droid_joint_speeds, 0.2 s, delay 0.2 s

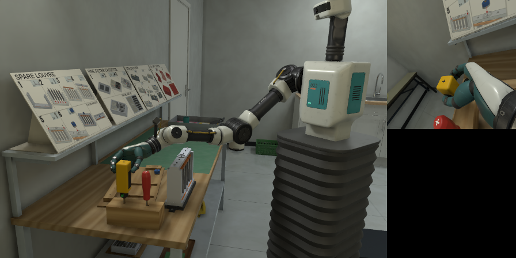R joints 43 9 55 30 -32 48, 758 -263 199, 61 66 -44, 74 -67 0, 51, tips 15 14 124, 23 81 126, 6 80 125, -9 40 66, -22 39 59. Torso joints 446. Base. Camera 1118 667 580, -56 -80 -23, -82 57 2

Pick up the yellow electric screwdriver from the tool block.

[0.00, 0.00, 0.00, 0.00, 0.00, 0.00, 0.61, 0.000, 0.010, 0.000, 0.000, -0.022, 0.000, 0.000, -0.017, 0.000, 0.000, 0.000, 0.000, 0.000, 0.000, 0.000, 0.000, 0.000, 0.000, 0.00]
